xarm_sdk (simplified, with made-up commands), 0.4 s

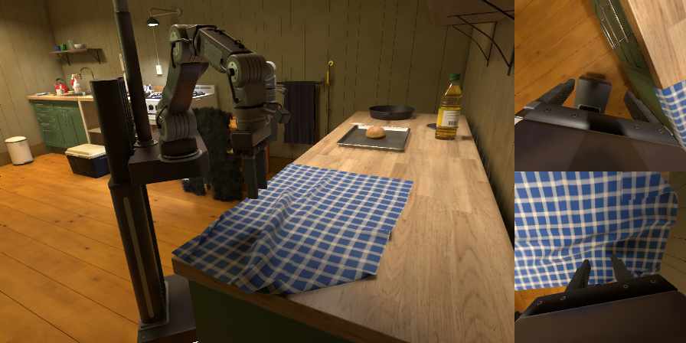R 218 -585 1010, 3 -2 -100, -62 -78 0, 46. L 437 -5 984, 0 0 -100, 0 -100 0, 110. Camera 52 -1214 1297, 24 90 -35, 96 -28 -5
right.set_servo_cartesian([217.9, -584.8, 1010.5, -179.8, -2.0, -38.6])
right.set_gripper_position(353)
left.set_servo_cartesian([437.3, -4.6, 983.6, -179.9, 0.1, 0.0])
left.set_gripper_position(850)

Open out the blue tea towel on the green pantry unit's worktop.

right.set_servo_cartesian([128.9, -610.2, 986.3, -179.9, 7.5, -40.5])
right.set_gripper_position(329)
left.set_servo_cartesian([437.4, -4.6, 983.7, -179.9, 0.1, 0.0])
